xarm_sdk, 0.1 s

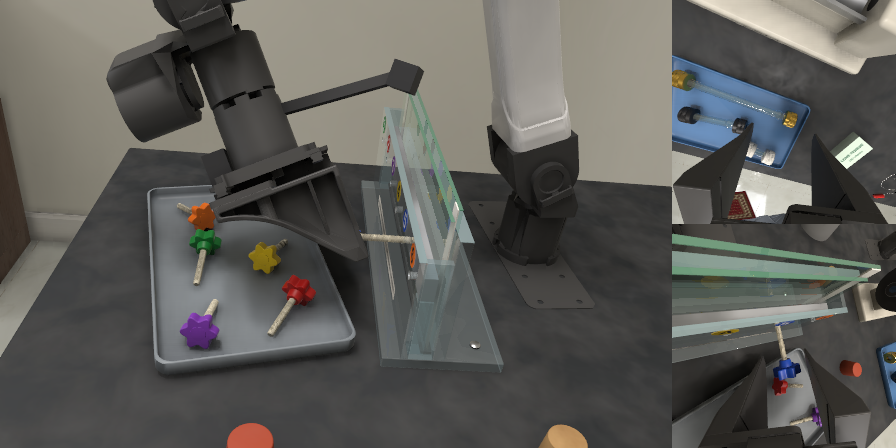R 268 -207 69, -37 49 -79, 11 87 49, 50. L 398 294 108, -6 1 -100, -7 100 1, 75. Camera 360 215 357, -15 -83 -53, -99 12 9
right.set_servo_cartesian([268.1, -207.3, 68.6, 148.2, -21.8, -174.2])
right.set_gripper_position(568)
left.set_servo_cartesian([398.3, 294.4, 108.4, 179.2, -3.4, -176.2])
left.set_gripper_position(850)

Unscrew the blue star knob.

right.set_servo_cartesian([273.9, -210.5, 71.5, 171.2, -22.7, -182.0])
right.set_gripper_position(477)
left.set_servo_cartesian([398.3, 294.2, 108.3, 179.2, -3.4, -176.2])
